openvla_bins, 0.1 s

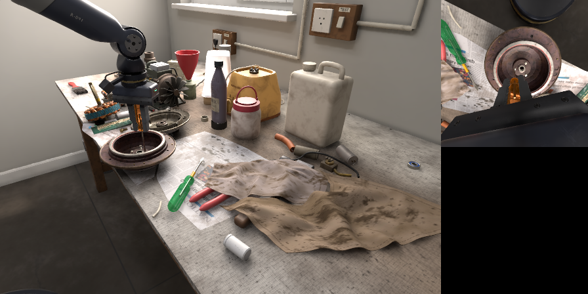R -220 -57 788, 0 87 49, -97 -11 21, 19. Base. Camera 461, 0 -87 -49

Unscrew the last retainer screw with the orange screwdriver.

128 128 128 128 88 106 1 128 128 128
